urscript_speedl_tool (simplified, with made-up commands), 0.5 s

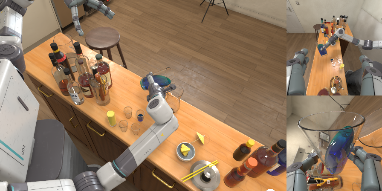R 54 729 633, -1 39 92, 51 80 -33, 64, tips 0 -41 145, 12 40 146, -12 39 146. L -179 462 694, 62 57 -54, -66 0 -75, 126, tips 0 75 145, 12 -74 147, -12 -74 147. Camera 970, 0 80 60, 100 0 0

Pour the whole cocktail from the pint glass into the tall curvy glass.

right: speedl(in_tool([0.005, -0.002, -0.003, 0.09, -0.04, 0.22]), a=5)
right: rq_move(156)
right: set_thumb([0.000, 0.000, 0.000])
right: set_index([0.000, 0.000, 0.000])
right: set_middle([0.000, 0.000, 0.000])
left: speedl(in_tool([0.000, 0.001, 0.000, 0.00, 0.00, 0.00]), a=5)
left: rq_move(0)
left: set_thumb([0.000, 0.000, 0.000])
left: set_index([0.000, 0.000, 0.000])
left: set_middle([0.000, 0.000, 0.000])
